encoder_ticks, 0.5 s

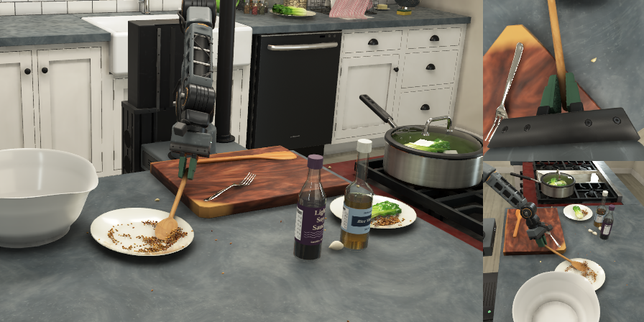R joints 26 13 114 -17 28 -158, 477 -234 987, 33 -31 -89, -59 -81 7, 11. Torso joints 470. Camera 2032 -1020 1638, -81 49 -33, 50 86 5
2347,2200,3344,1858,2367,250,11,470

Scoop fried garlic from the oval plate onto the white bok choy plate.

2330,2183,3347,1929,2356,306,0,470
